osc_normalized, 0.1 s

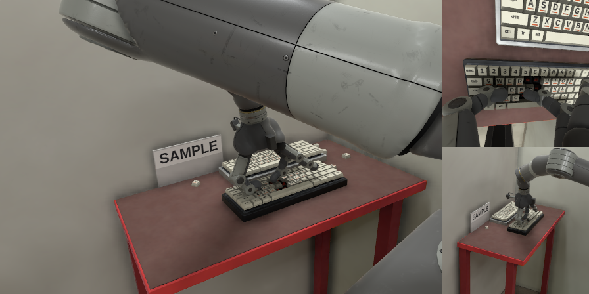R 565 -186 40, -3 -15 -99, -19 -97 15, 27, tips 0 -26 156, 30 125 157, 0 25 160, -30 123 159. Camera 44 319 443, 75 -55 -38, -61 -79 -8

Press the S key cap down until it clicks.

[-0.005, 0.004, -0.039, -0.015, 0.006, 0.000, 0.62, 0.000, 0.000, 0.000, 0.000, 0.000, 0.000, 0.000, 0.000, 0.000, 0.000, 0.000, 0.000]
